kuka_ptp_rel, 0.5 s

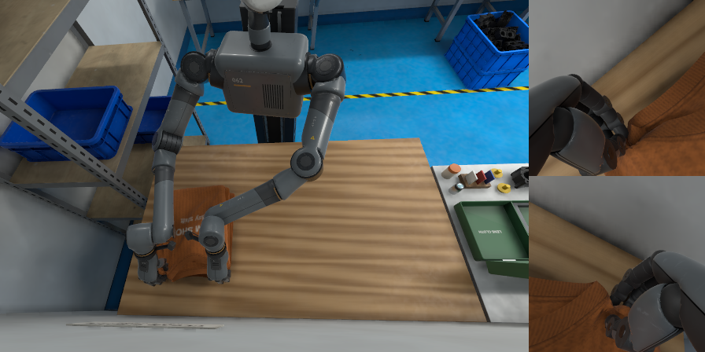R joints 42 31 -32 65 33 -67 30, 713 -267 53, -16 1 -99, 98 -9 -16, 7, tips 18 41 119, 25 65 124, 6 65 124, -14 63 121. L joints 71 12 -81 59 48 -67 81, 666 -64 53, -16 -2 -99, -97 -17 16, 0, tips 18 -47 118, 24 -57 123, 6 -59 122, -14 -60 121. Torso joints 641. Base. Camera 741 186 957, -46 -16 -87, -19 98 -8

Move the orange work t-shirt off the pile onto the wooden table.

R: PTP_REL {A1 -0.25, A2 0.25, A3 0.31, A4 0.83, A5 0.81, A6 -1.55, A7 -0.33}
R: GRIP(0.0)
R: SET_thumb({thumb_x 0.7, thumb_y 6.4, thumb_z -2.3})
R: SET_index({index_x -1.1, index_y -4.9, index_z -1.6})
R: SET_middle({middle_x 0.0, middle_y -2.3, middle_z -1.0})
R: SET_ring({ring_x 0.3, ring_y -1.4, ring_z 0.0})
L: PTP_REL {A1 -0.16, A2 0.40, A3 0.76, A4 0.74, A5 1.20, A6 -0.61, A7 -0.87}
L: GRIP(0.6)
L: SET_thumb({thumb_x -0.9, thumb_y 2.5, thumb_z 1.6})
L: SET_index({index_x 0.7, index_y -0.3, index_z 1.2})
L: SET_middle({middle_x 0.0, middle_y 1.9, middle_z 0.0})
L: SET_ring({ring_x 0.5, ring_y 4.5, ring_z 0.0})
